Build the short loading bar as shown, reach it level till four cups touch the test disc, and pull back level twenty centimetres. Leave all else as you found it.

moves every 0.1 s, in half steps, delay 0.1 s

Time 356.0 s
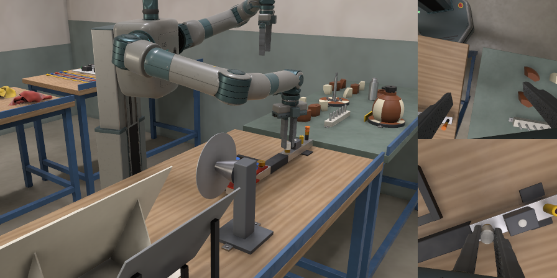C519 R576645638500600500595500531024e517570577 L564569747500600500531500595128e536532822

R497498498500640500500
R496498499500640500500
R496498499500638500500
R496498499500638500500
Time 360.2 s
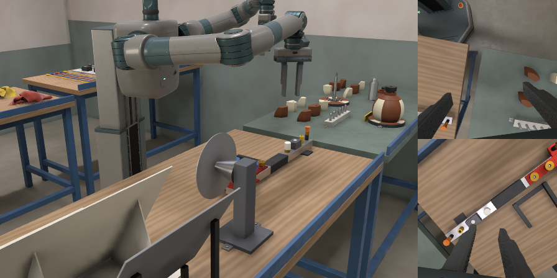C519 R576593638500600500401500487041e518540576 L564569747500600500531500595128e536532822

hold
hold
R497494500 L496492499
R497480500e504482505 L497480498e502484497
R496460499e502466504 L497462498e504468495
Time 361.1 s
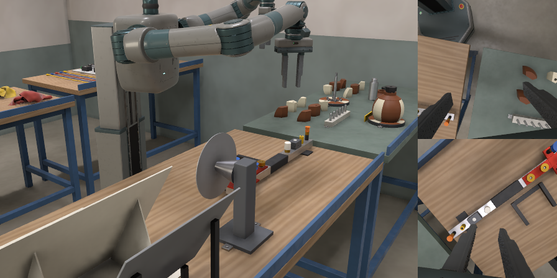C519 R576584638500600500401500487041e518533577 L564561747500600500531500595128e536525821

R497458498e503456502 L498456499e503452500
R497474498e503472502 Le500466500
hold
hold
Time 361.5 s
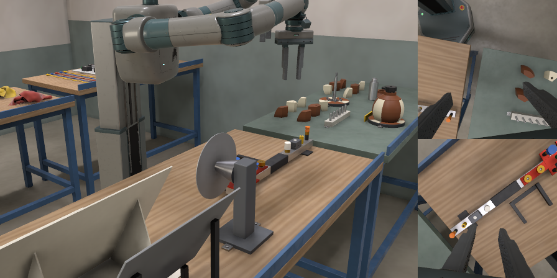C519 R576577638500600500401500487041e518525577 L564555747500600500531500595128e536517821

hold
L497496498
hold
R496498499 B500500499
B502497493
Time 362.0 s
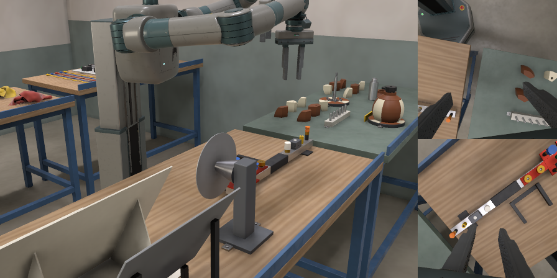C519 R576578638500600500401500487041e518525577 L564555747500600500531500595128e536517822

B505491481
B509484466
B513479453
B516474442
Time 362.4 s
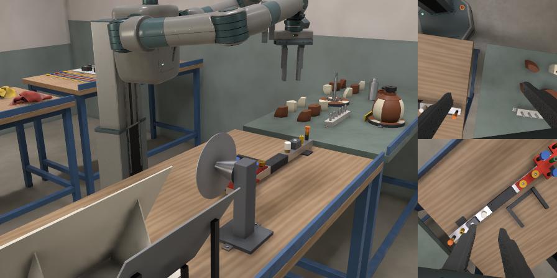C519 R573577628500600499400500492041e512525568 L568555738500600499536501593128e544517812

B517469434
B518466428
B519465424
B519466424
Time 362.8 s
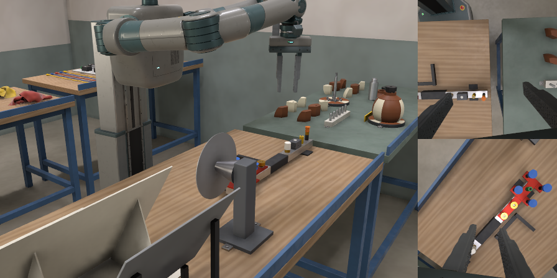C519 R561578586500600500401500511041e490525540 L576555695500600500553500585128e566517774

B518467427
B516469432
B515473441
B512478452
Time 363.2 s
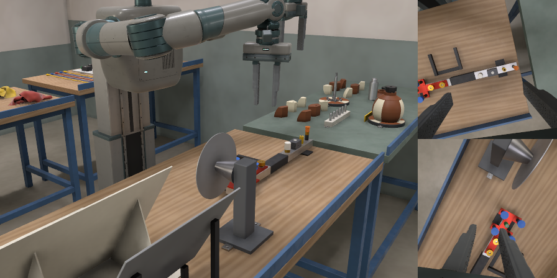C519 R537578544500600500405500532041e458525515 L575555647500600500570500571128e582517727

B509484464
B506491478
hold
hold
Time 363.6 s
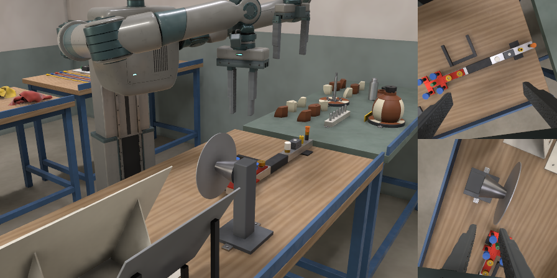C519 R520578525501600500410500543041e439525504 L570554623500600501578500563128e587517702

hold
hold
hold
hold
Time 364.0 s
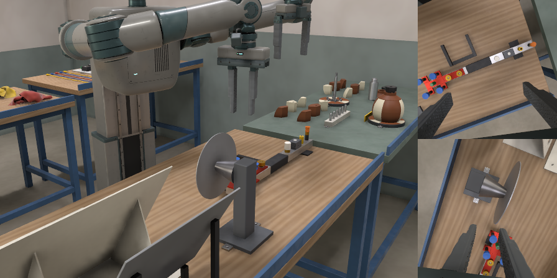C519 R522577526500600500410500543041e440525505 L571555624500600500578500563128e587517701

hold
hold
hold
R484498495505504496540 L492508517505488504460
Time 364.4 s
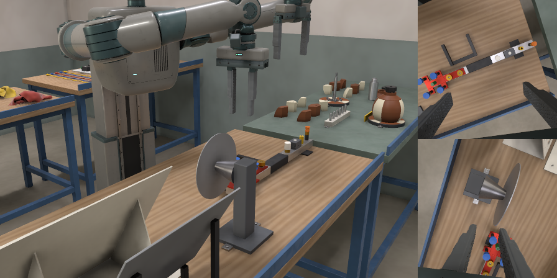C519 R521578525500600500410500543041e439525504 L570555623500600500578500563128e587517701

R464498485510510493540 L484520531508474509460
R431498468522520487540 L475538554514452515460
R405498456530528480519 L469550572517436520470
R385498446538534473500 L463558585518426526500
